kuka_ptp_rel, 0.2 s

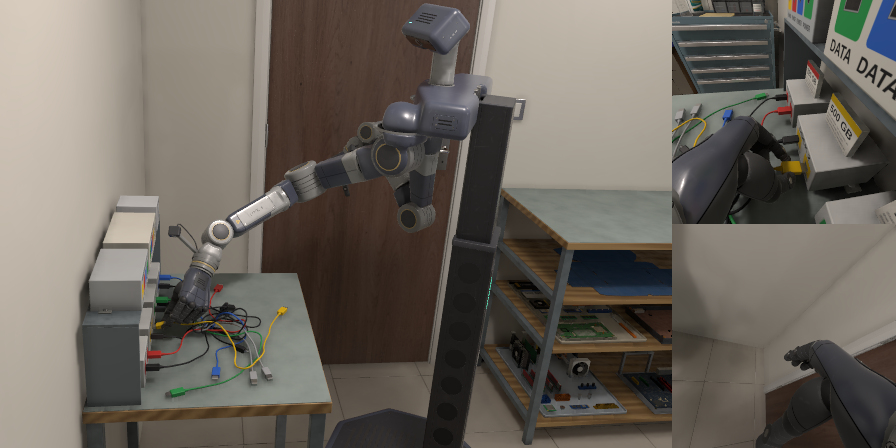R joints 27 5 -3 128 14 -98 -17, 389 -280 134, 0 0 -100, 100 0 0, 96, tips 15 -12 123, 21 106 124, 4 106 125, -13 107 122, -28 104 102. L joints -14 62 99 68 -108 -33 107, 504 557 41, 48 35 -81, 60 -80 0, 4, tips 13 -34 124, 15 -59 126, 7 -45 62, -10 -43 56, -22 -42 51. Torso joints 662. Base. Camera -224 1760 834, 26 -90 -36, -95 -30 8

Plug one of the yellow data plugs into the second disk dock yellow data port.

R: PTP_REL {A1 -0.04, A2 0.07, A3 -0.04, A4 -0.11, A5 -0.05, A6 0.02, A7 0.05}
L: PTP_REL {A1 0.29, A2 -0.25, A3 -0.52, A4 -0.84, A5 -0.32, A6 -0.45, A7 0.76}
L: GRIP(0.0)
